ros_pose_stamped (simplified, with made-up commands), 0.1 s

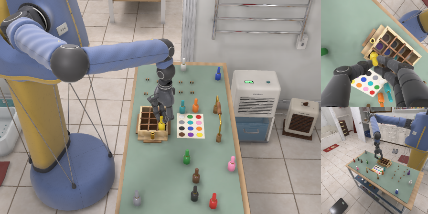R 705 -209 113, -5 2 -100, -77 64 5, 4, tips 0 -15 175, 15 15 178, -15 9 175. Base. Camera 1113 -1448 1309, -24 71 -66, 95 32 0
pose: {position: {x: 0.7046, y: -0.2088, z: 0.1125}, orientation: {x: 0.426, y: -0.904, z: -0.018, w: 0.018}}
gripper: {position: 0.0039}
thumb: {thumb_x: 0.0000, thumb_y: -0.0145, thumb_z: 0.1751}
index: {index_x: 0.0152, index_y: 0.0148, index_z: 0.1781}
middle: {middle_x: -0.0152, middle_y: 0.0090, middle_z: 0.1753}
base: {forward: 0.0000, left: 0.0000, turn_left: 0.000}

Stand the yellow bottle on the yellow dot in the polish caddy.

pose: {position: {x: 0.7045, y: -0.2091, z: 0.0960}, orientation: {x: 0.426, y: -0.904, z: -0.018, w: 0.017}}
gripper: {position: 0.0000}
thumb: {thumb_x: 0.0000, thumb_y: -0.0090, thumb_z: 0.1727}
index: {index_x: 0.0152, index_y: 0.0070, index_z: 0.1750}
middle: {middle_x: -0.0152, middle_y: 0.0089, middle_z: 0.1754}
